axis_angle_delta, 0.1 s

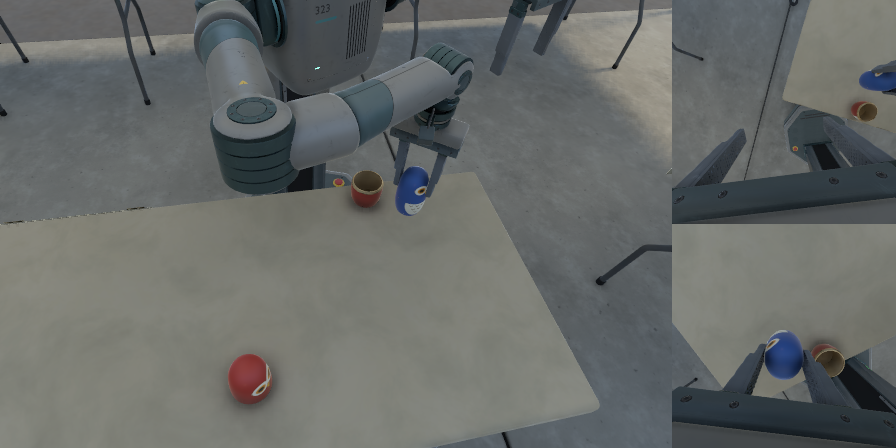R 471 -56 151, 1 0 -100, -89 -45 -1, 59. L 431 228 326, 0 0 -100, 0 -100 0, 128. Base. Camera 841 -566 790, -47 39 -79, 59 81 5

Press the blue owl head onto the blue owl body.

right position: -6.9 -1.2 0.8; rotation: -0.27 0.96 -0.01 0.7; gripper: 4.8
left position: 0.0 0.0 0.0; rotation: 0.98 -0.09 -0.16 0.1
base: 0.0 0.0 0.0
